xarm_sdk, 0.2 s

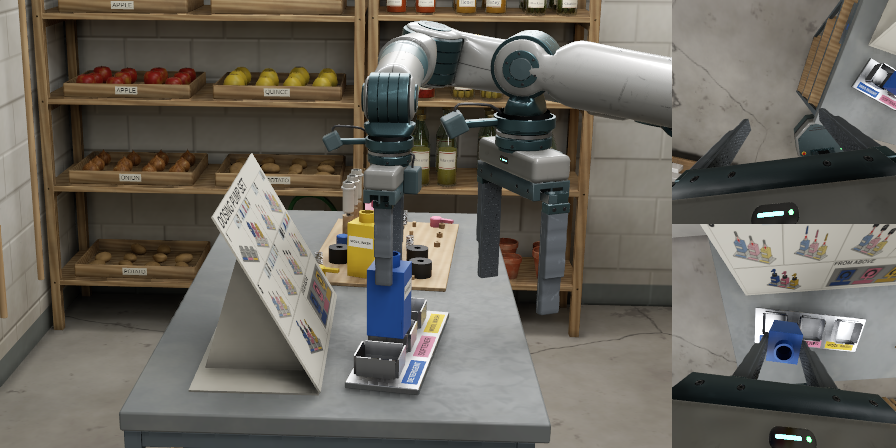R 679 -49 161, -1 0 -100, -60 -80 1, 55. L 675 312 254, 0 0 -100, 0 -100 0, 128. Base. Camera 1323 1401 679, -35 -90 -27, -93 36 0
right.set_servo_cartesian([678.9, -49.0, 160.6, 179.3, 0.5, -36.5])
right.set_gripper_position(369)
left.set_servo_cartesian([674.9, 312.3, 253.6, 180.0, 0.1, 0.0])
left.set_gripper_position(850)
base.move(0.0, 0.0, 0.0)

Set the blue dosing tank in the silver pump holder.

right.set_servo_cartesian([699.2, -28.7, 149.5, 179.9, 0.1, -34.6])
right.set_gripper_position(302)
left.set_servo_cartesian([674.6, 312.3, 253.7, 180.0, 0.2, 0.0])
base.move(0.0, 0.1, 0.0)
